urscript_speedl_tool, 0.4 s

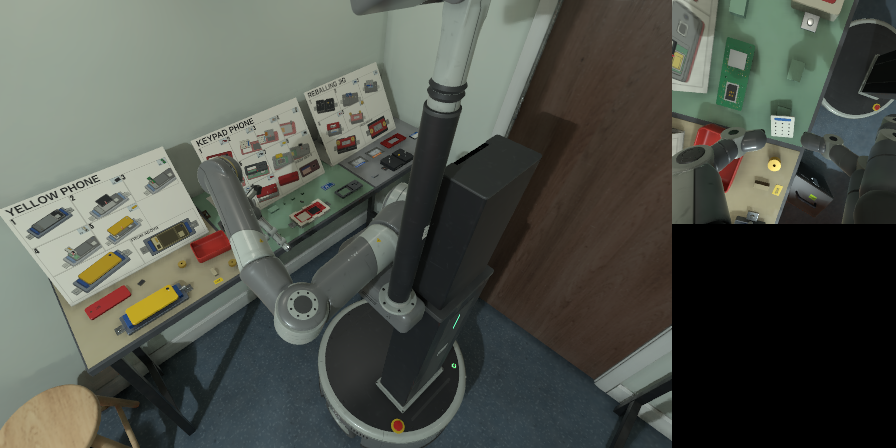R -260 802 717, 7 99 14, 83 2 -56, 41, tips 0 -33 158, 30 124 158, 0 31 160, -30 124 158. Base. Camera 859, 0 72 70, 100 0 0

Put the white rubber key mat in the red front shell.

speedl(in_tool([-0.021, -0.002, 0.053, -0.18, 0.21, -0.01]), a=5)
rq_move(186)
set_thumb([0.000, 0.000, 0.000])
set_index([0.000, 0.000, 0.000])
set_middle([0.000, 0.000, 0.000])
set_ring([0.000, 0.000, 0.000])
set_base([0.000, 0.000, 0.000])
